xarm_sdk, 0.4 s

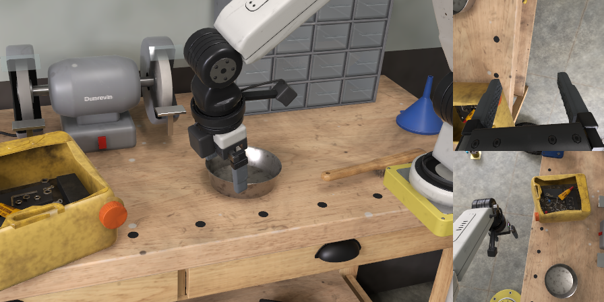R 480 -42 1082, -20 -23 -95, -26 95 -17, 68. Camera 721 637 1511, -29 -82 -49, -95 31 4
arm.set_servo_cartesian([479.5, -42.1, 1081.7, -169.8, -14.3, -167.1])
arm.set_gripper_position(850)

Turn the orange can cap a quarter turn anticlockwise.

arm.set_servo_cartesian([522.6, -45.4, 1040.3, -157.3, -35.9, -152.3])
